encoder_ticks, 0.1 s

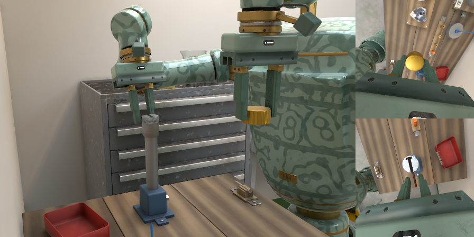R joints 91 31 -53 99 137 -132 -145, 529 -116 211, 6 30 -95, 98 -21 -1, 22. L joints 143 36 -111 98 156 -109 166, 499 178 271, 1 -1 -100, 97 -26 1, 44. Torso joints 224. Base. Camera 940 560 394, -58 -78 -23, -80 60 -1
3087,2406,1445,3180,3606,547,403,22,3673,2460,784,3164,3825,812,3935,44,224,0,0,2048

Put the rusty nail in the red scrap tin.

3087,2406,1445,3180,3607,547,404,5,3673,2459,784,3163,3826,811,3935,34,224,0,0,2048
